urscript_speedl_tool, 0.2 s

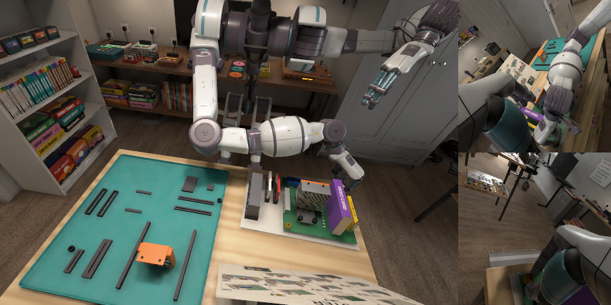R 490 651 544, 3 100 -4, 67 -5 -75, 3, tips 22 41 153, 24 73 155, 9 56 79. L 517 309 656, 0 100 0, 75 0 66, 119, tips 21 12 152, 34 -127 155, 9 -129 155. Base. Camera 694, 4 67 74, 100 -7 0

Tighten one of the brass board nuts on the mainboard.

speedl(in_tool([-0.006, 0.001, 0.000, 0.00, 0.00, 0.00]), a=5) # right
rq_move(255) # right
set_thumb([0.000, 0.000, 0.000]) # right
set_index([0.000, 0.000, 0.000]) # right
set_middle([0.000, 0.000, 0.000]) # right
speedl(in_tool([0.000, 0.000, 0.000, 0.00, 0.00, 0.00]), a=5) # left
rq_move(0) # left
set_thumb([0.000, 0.000, 0.000]) # left
set_index([0.000, 0.000, 0.000]) # left
set_middle([0.000, 0.000, 0.000]) # left
set_base([0.000, 0.000, 0.00])
